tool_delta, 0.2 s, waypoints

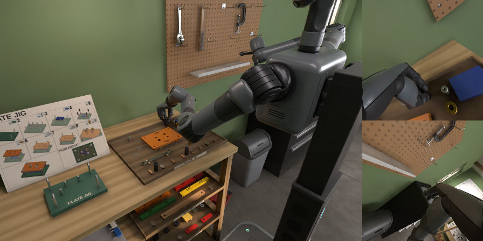R 485 381 1393, 30 93 21, 27 -29 92, 96, tips 17 -13 122, 29 106 123, 6 107 125, -18 107 121. L -79 630 1142, 0 100 0, 75 -1 -66, 8, tips 17 -32 123, 24 -52 124, 6 -61 125, -14 -43 56. Base. Camera 687, 1 49 87, 100 -1 0

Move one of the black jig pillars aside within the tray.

R500500500t500500500i500500500m500500500r500500500 L500500501500500500492t501488496i500502499m500510495r500500501
